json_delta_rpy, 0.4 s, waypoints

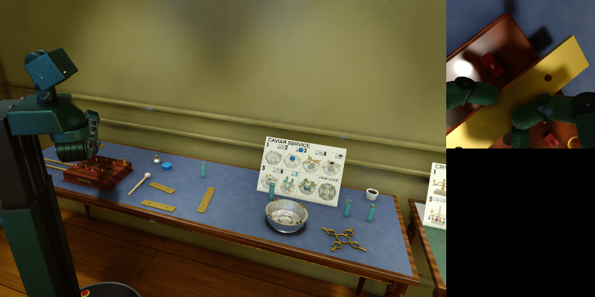R -24 633 127, 16 25 -96, 99 -8 14, 23, tips 0 -33 138, 1 0 126, -22 13 137. Base. Camera 440 -1092 956, 15 88 -44, 99 -16 3

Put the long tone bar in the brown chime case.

{"arm": {"position": {"x": 2.2, "y": -0.1, "z": 2.7}, "rotation": {"roll": 0.0, "pitch": 0.2, "yaw": 0.0}, "grip": 0.05, "thumb": {"thumb_x": 0.0, "thumb_y": 18.8, "thumb_z": -11.4}, "index": {"index_x": -0.1, "index_y": -0.1, "index_z": 0.0}, "middle": {"middle_x": 17.0, "middle_y": -18.0, "middle_z": -18.0}}, "base": {"forward": -1.0, "left": 0.0, "turn_left": 1.8}}
